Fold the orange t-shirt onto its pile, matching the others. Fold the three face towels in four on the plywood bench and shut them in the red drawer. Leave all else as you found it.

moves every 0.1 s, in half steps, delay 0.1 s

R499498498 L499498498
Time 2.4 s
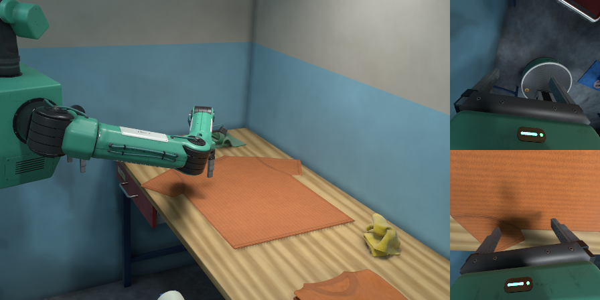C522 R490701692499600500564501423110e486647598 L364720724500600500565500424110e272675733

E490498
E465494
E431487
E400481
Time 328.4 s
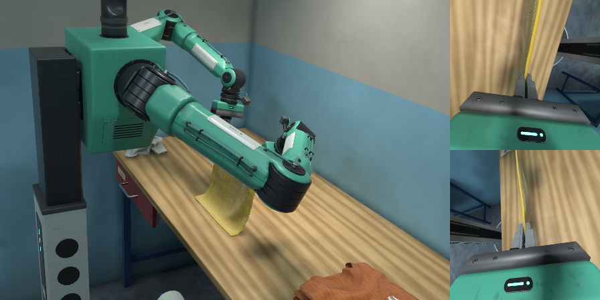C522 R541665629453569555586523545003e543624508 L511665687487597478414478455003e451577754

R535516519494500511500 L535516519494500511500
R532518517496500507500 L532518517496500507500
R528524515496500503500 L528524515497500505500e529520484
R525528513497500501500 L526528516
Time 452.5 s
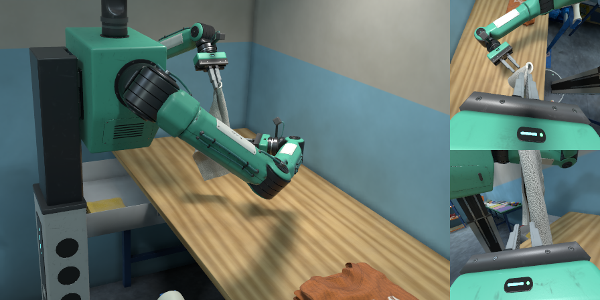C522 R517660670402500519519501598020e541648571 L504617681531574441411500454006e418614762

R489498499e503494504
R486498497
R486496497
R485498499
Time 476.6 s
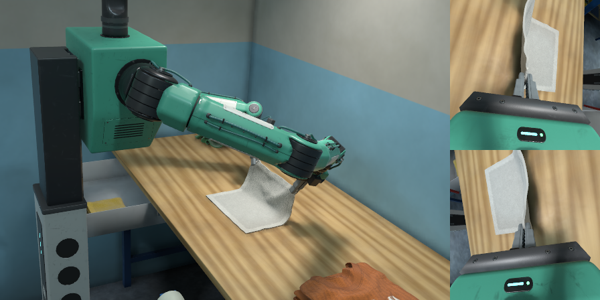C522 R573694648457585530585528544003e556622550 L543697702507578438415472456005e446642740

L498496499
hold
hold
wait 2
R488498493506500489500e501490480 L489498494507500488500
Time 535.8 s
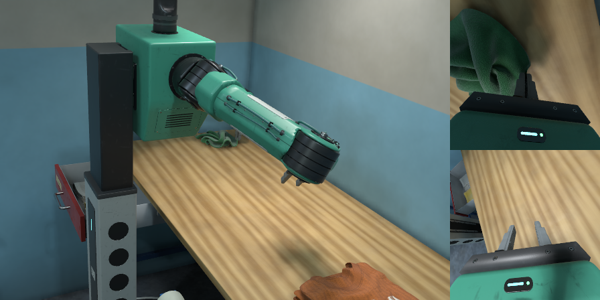C522 R566674623470577557595522520042e556605506 L529718829494600502596507472003e459631782

L493466496497508496500
L493466496499508497500
L495466497500506496500
L492466498498506495500
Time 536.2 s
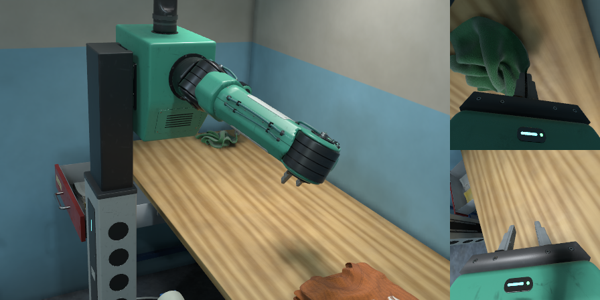C522 R566674623470577557595522520042e556605506 L528711828497600502594504467003e453628784

L492466498497506496500e482480509
L491466495497508496500
L490460488497518496500
L486452479497526496500
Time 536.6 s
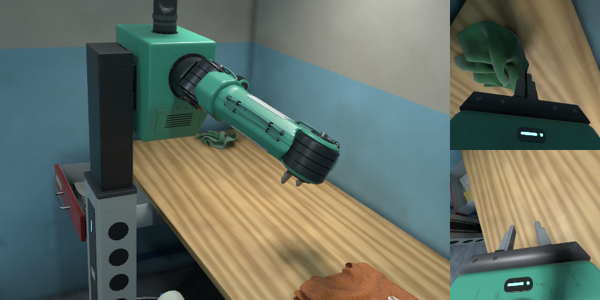C522 R566674623470577557595522520042e556605506 L527704828500600500592500461003e448624787

L484448475497530496500
L484448475496532498500
L484448475498532499500
L485448476499532497500
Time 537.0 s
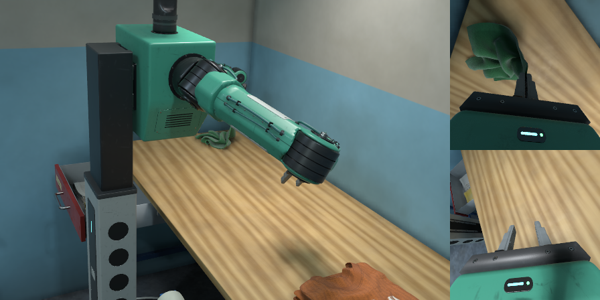C522 R566674623470577557595522520042e556605506 L524693823501600498581498442003e440619789

L484448475496532498500
L484448475496532498500
L484448475496532498500
L484448475497530496500
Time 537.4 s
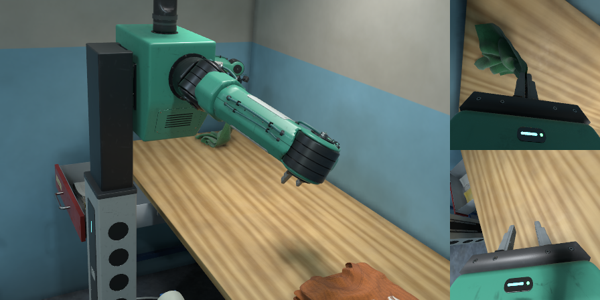C522 R566674623470577557595522520042e556605506 L521683818502600497565496424003e433614791

L484448475497530496500
L486448475497532496500
L490448463497534496500e486476504
L496448448497534494500
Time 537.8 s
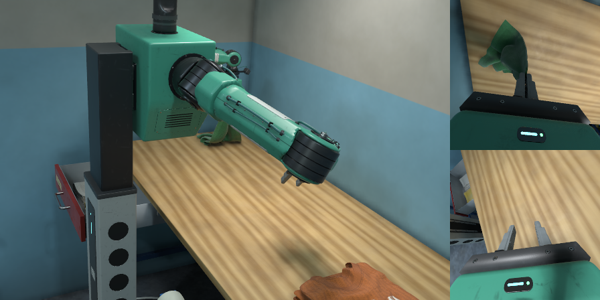C522 R566674623470577557595522520042e556605506 L518672813504600494546493412003e427610791

L497448442495534493500
L496452444495534493500
L497468467497520496500
L500488487
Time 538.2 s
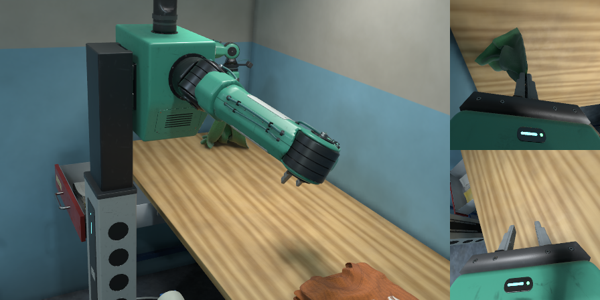C522 R566674623470577557595522520042e556605506 L518661802507599490523489403003e422606792

L499498497498502499500
L498500499
hold
hold
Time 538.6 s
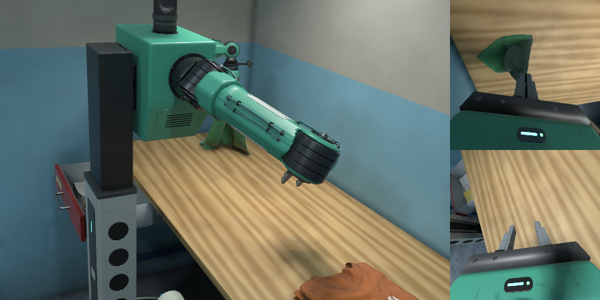C522 R566674623470577557595522520042e556605506 L518661801507599489522488403003e422605792

L498476474500514496500
L498456452498530492500
L497446442496536491500
L497448442495536493500
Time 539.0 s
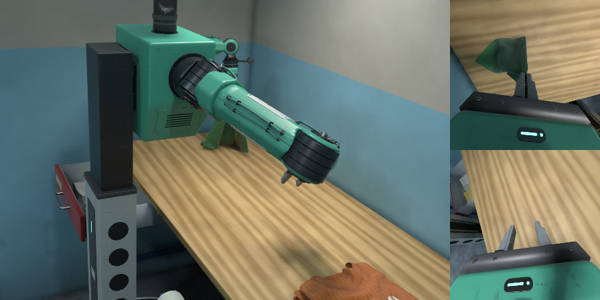C522 R566674623470577557595522520042e556605506 L518656795509599487508487401003e420604792

L498448440495536493500
L500448441495534493500
L498448440496534491500
L498450440496534491500
